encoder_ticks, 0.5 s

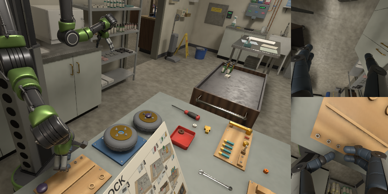R joints 35 15 65 26 -110 42, 443 -415 33, 0 0 -100, 27 -96 0, 18, tips 0 -18 129, 12 17 131, -12 17 131. L joints 63 -8 118 -43 -111 -86, 166 549 194, 4 13 -99, -98 17 -1, 126, tips 0 75 145, 12 -74 147, -12 -74 147. Torso joints 845. Base. Camera 781 -837 648, -14 85 -50, 97 23 12
2442,2214,2791,2347,792,2529,18,0,-18,129,12,17,131,-12,17,131,2765,1962,3394,1562,790,1073,126,0,75,145,12,-74,147,-12,-74,147,845,0,0,2048

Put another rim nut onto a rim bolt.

2439,2232,2721,2338,838,2503,18,0,-19,129,12,17,131,-12,17,130,2765,1962,3394,1562,790,1073,126,0,75,145,12,-74,147,-12,-74,147,845,0,0,2048
